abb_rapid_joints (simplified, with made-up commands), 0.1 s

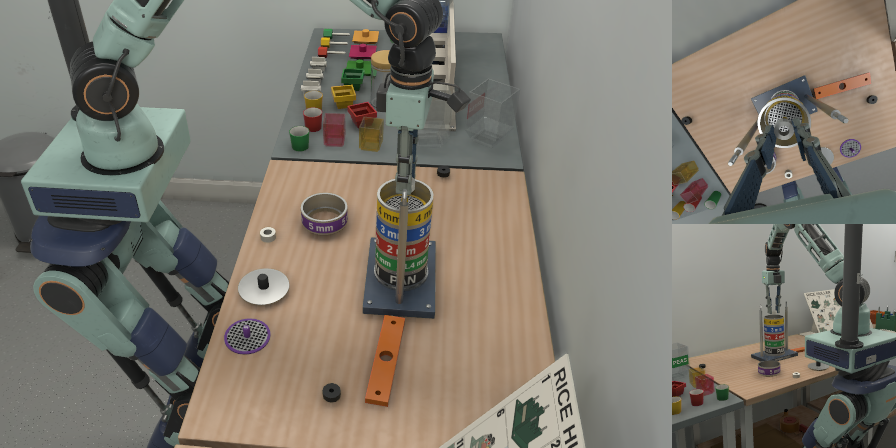R joints -26 36 -44 92 28 63 -18, 552 -42 242, 0 0 -100, -12 -99 0, 30. Torso joints 355. Base. Camera 568 -1011 934, -11 76 -64, 99 12 -2
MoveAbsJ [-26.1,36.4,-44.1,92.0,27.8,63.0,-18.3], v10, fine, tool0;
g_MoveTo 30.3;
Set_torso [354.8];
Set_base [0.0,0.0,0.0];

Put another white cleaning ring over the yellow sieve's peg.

MoveAbsJ [-26.0,36.8,-43.8,92.2,28.0,62.6,-18.4], v30, fine, tool0;
g_MoveTo 0.0;
Set_base [0.0,-0.1,0.0];
